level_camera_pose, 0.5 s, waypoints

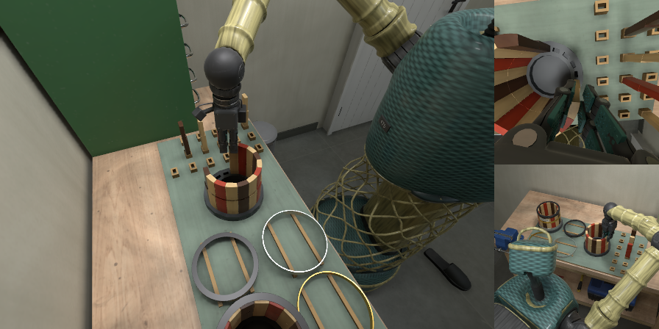R -47 492 500, 0 100 0, 0 0 100, 16. Base. Camera 653, 1 76 65, 100 -1 0
R488623375500600500500500600016 B500500500

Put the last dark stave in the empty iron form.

R488620375500600500500500600037
